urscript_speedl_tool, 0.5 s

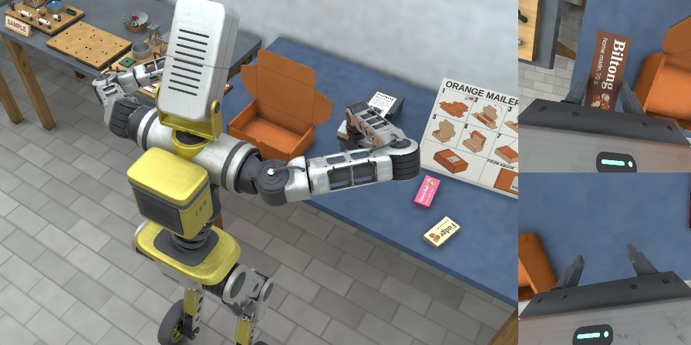R 292 1174 1106, 11 98 18, 84 0 -54, 78. L -176 1162 1397, 18 94 30, 86 0 -52, 55. Base. Camera 1285, -1 75 66, 100 1 0

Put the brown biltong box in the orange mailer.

speedl(in_tool([0.021, 0.240, 0.013, 0.01, -0.04, -0.04]), a=5) # right
rq_move(75) # right
speedl(in_tool([-0.047, 0.203, -0.023, -0.04, 0.00, 0.07]), a=5) # left
rq_move(150) # left
set_base([0.000, 0.000, 0.000])
